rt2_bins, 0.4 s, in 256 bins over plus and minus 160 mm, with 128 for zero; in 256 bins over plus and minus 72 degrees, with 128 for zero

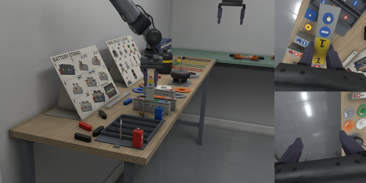R 320 18 423, 0 0 -100, 0 100 0, 94. L -12 307 153, 0 0 -100, -31 95 0, 34. Base. Camera -1301 -91 516, 90 32 -29, 34 -94 3

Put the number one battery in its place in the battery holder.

0 128 128 128 128 128 128 0 47 131 128 128 128 54 255 128 128 128
